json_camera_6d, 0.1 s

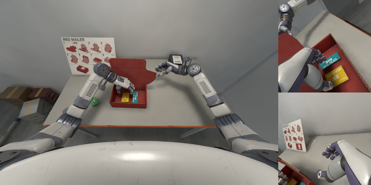R 136 -148 661, -86 38 35, -14 -83 55, 45, tips 15 17 124, 21 77 126, 4 77 126, -13 78 121, -28 80 109. L -94 0 646, 1 56 83, -100 -1 2, 64, tips 15 -7 125, 21 -86 125, 4 -86 125, -12 -87 122, -27 -89 109. Base. Head 0 56. Camera 1406, 0 -56 -83
{"right": {"position": [0.136, -0.148, 0.661], "rotation": [-0.496, -0.421, -0.759, -0.137, -0.825, 0.547], "gripper": 0.045, "thumb": [0.015, 0.017, 0.124], "index": [0.021, 0.077, 0.126], "middle": [0.004, 0.077, 0.126], "ring": [-0.013, 0.078, 0.121], "little": [-0.028, 0.080, 0.109]}, "left": {"position": [-0.094, 0.000, 0.646], "rotation": [-0.021, 0.831, -0.556, -1.000, -0.012, 0.019], "gripper": 0.064, "thumb": [0.015, -0.007, 0.125], "index": [0.021, -0.086, 0.125], "middle": [0.004, -0.086, 0.125], "ring": [-0.012, -0.087, 0.122], "little": [-0.027, -0.089, 0.109]}, "base": [0.000, 0.000, 0.000], "head": [0.000, 0.976]}

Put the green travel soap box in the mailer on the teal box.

{"right": {"position": [0.136, -0.148, 0.661], "rotation": [-0.496, -0.421, -0.759, -0.137, -0.826, 0.547], "gripper": 0.045, "thumb": [0.015, 0.016, 0.124], "index": [0.021, 0.077, 0.126], "middle": [0.004, 0.077, 0.125], "ring": [-0.013, 0.078, 0.121], "little": [-0.028, 0.080, 0.109]}, "left": {"position": [-0.121, -0.010, 0.618], "rotation": [0.075, 0.829, -0.555, -0.997, 0.067, -0.035], "gripper": 0.064, "thumb": [0.015, -0.007, 0.125], "index": [0.021, -0.086, 0.125], "middle": [0.004, -0.086, 0.125], "ring": [-0.012, -0.087, 0.122], "little": [-0.027, -0.089, 0.109]}, "base": [0.000, 0.000, 0.000], "head": [-0.002, 0.976]}
